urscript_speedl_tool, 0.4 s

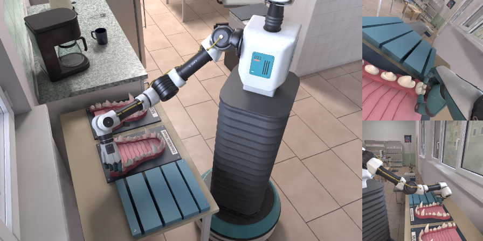R -282 1139 871, 3 100 -6, 38 -6 -92, 18, tips 17 24 107, 18 68 107, 7 45 64, -10 42 58, -22 41 52. Base. Camera 1145, 0 69 72, 100 0 0

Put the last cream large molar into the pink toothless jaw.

speedl(in_tool([-0.002, 0.003, -0.050, 0.00, 0.00, 0.00]), a=5)
rq_move(190)
set_thumb([-0.003, -0.007, 0.000])
set_index([-0.003, 0.009, 0.003])
set_middle([0.000, -0.003, 0.012])
set_ring([0.001, -0.004, 0.008])
set_little([-0.002, 0.002, 0.006])
set_base([0.000, 0.000, 0.000])
